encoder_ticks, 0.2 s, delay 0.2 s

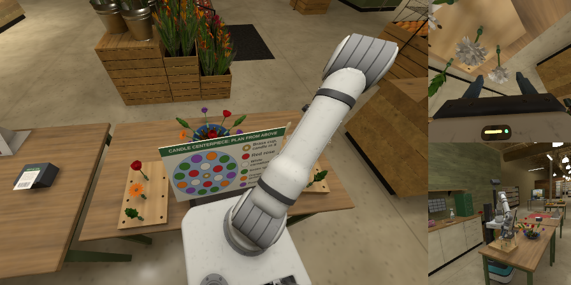R joints 51 42 95 -34 48 113, 351 -510 207, -32 -28 -91, 65 -76 0, 73. Torso joints 608. Base. Head -14 54. Camera -5 133 830, 57 -14 -81, -24 -97 0
2629,2523,3124,1656,2597,3332,73,608,0,0,2048,1893,2661

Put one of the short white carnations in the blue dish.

2645,2554,3127,1632,2561,3344,70,608,0,0,2048,1893,2661
